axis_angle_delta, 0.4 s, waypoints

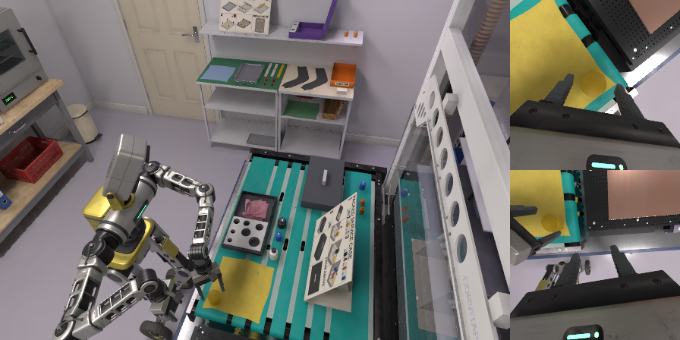R 406 -319 182, 26 0 -97, 17 -99 5, 56. L 479 -182 71, 26 -31 -91, -77 -64 0, 76. Base. Camera 848 -677 1370, -21 67 -71, 96 27 -4

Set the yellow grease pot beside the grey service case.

right position: 0.0 0.0 0.0
left position: 0.1 -0.1 -2.9; rotation: -0.96 -0.28 -0.08 0.1; gripper: 4.7
base: 0.0 0.0 0.0
